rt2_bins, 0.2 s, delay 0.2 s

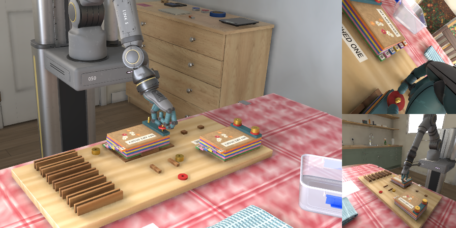R 512 13 76, 0 0 -100, 98 21 -1, 11, tips 14 22 91, 15 55 91, 5 37 53. Base. Camera 1417 -648 600, -73 56 -39, 59 81 4

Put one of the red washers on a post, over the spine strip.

0 128 128 128 128 128 128 255 128 128 128 128 128 128 128 128 128 128 128 128
